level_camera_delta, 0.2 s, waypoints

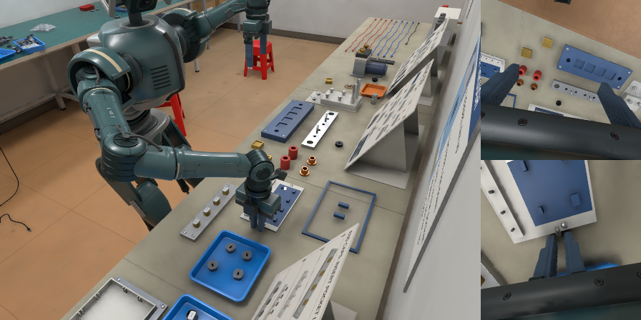R 24 707 640, -1 100 1, 83 1 -56, 12. L 40 403 1092, 0 100 0, 39 0 92, 110. Base. Camera 725, -2 60 80, 100 3 0

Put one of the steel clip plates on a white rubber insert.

R500500500499501499497 L500500499 B500499500
